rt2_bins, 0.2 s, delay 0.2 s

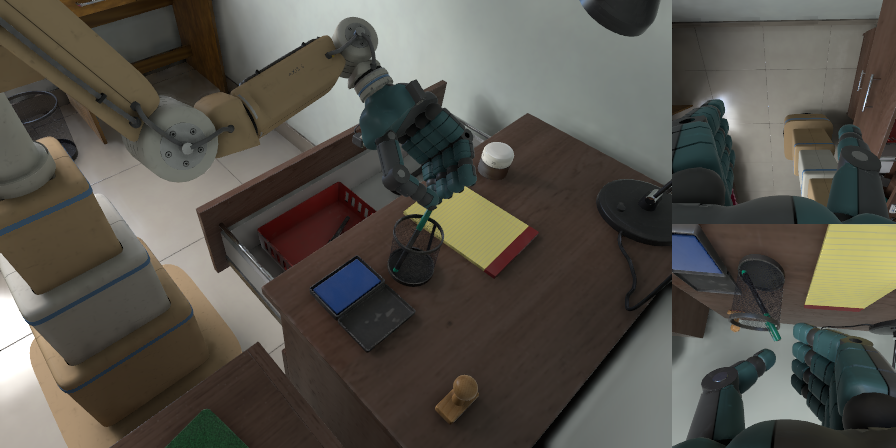R 508 -553 358, -4 -85 -52, 100 1 -8, 23, tips 0 -26 180, 43 23 183, 14 23 183, -14 23 183, -43 23 183. L 654 241 446, 0 0 -100, 0 -100 0, 156, tips 0 97 180, 43 -93 183, 14 -93 183, -14 -93 183, -43 -93 183. Camera 38 -837 863, 44 49 -75, 76 -65 2

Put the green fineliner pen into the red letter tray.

0 125 128 121 129 129 131 219 128 128 128 128 128 128 128 128 128 128 128 128 128 128 128 128 128 128 128 128 128 0 128 128 128 128 128 128 128 128 128 128 128 128 128 128 128
